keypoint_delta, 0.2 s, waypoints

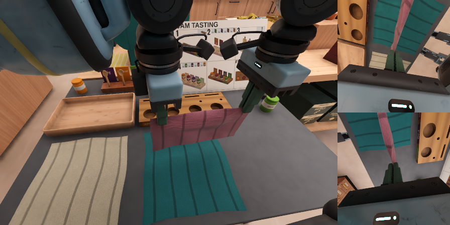R 185 225 246, -1 100 1, -21 -1 98, 3. L -15 224 207, -1 100 -1, 21 -1 -98, 3. Base. Head -12 45. Camera 406, 0 71 71, 100 0 0

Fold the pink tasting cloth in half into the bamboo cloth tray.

R501500500498501505500501496 L501500500498500505500500496 B504529504
